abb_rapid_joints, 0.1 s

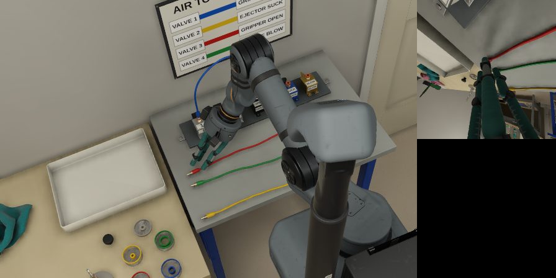R joints -18 13 61 106 62 43 -80, 550 246 47, -4 58 -81, 5 -81 -58, 28. Torso joints 870. Base. Camera -339 367 1403, 57 -11 -81, -35 -93 -13
MoveAbsJ [-17.6,13.2,60.7,106.5,61.9,43.3,-79.7], vmax, fine, tool0;
g_MoveTo 28.4;
Set_torso [869.7];
Set_base [0.0,0.0,0.0];

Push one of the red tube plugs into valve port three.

MoveAbsJ [-18.8,13.1,63.7,104.3,63.7,42.7,-79.9], vmax, fine, tool0;
Set_base [0.0,0.1,0.0];
